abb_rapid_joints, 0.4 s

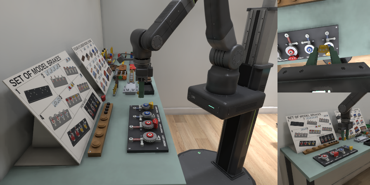R joints -4 36 98 -1 46 32, 500 -37 102, 0 -1 -100, -45 -89 1, 32. Torso joints 472. Base. Camera 825 612 405, -40 -83 -38, -90 43 0
MoveAbsJ [-4.1,35.5,98.3,-1.1,46.0,31.8], vmax, fine, tool0;
g_MoveTo 31.5;
Set_torso [471.7];
Set_base [0.0,0.0,0.0];

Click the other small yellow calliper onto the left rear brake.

MoveAbsJ [-13.8,36.9,102.8,-0.3,40.2,38.5], vmax, fine, tool0;
g_MoveTo 0.0;
Set_base [0.1,0.0,0.0];
